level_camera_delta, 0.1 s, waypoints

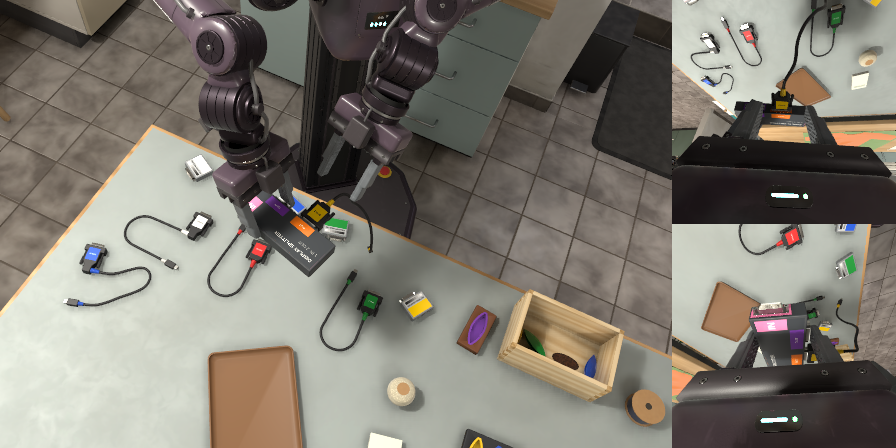R -22 822 477, 26 94 -23, 65 1 76, 66. L 84 778 518, -35 85 -40, 76 0 -65, 56. Camera 1895, 8 87 49, 100 -10 0

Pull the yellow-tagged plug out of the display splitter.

R499499500500500500490 L500500500
